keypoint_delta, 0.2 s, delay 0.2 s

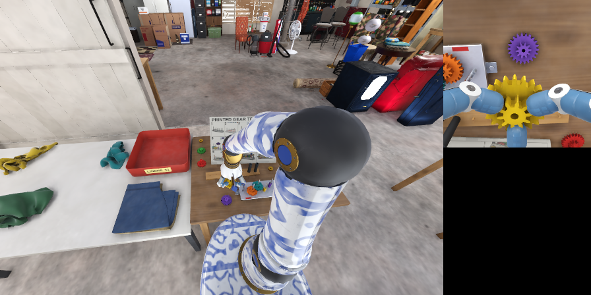R 39 612 347, -1 100 1, -90 -1 43, 24, tips 0 -22 132, 15 9 132, -17 10 132. Base. Camera 779, 0 73 68, 100 0 0

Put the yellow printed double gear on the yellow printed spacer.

R620509523490499506517501494t500507496i492495495m509492494 B500500500
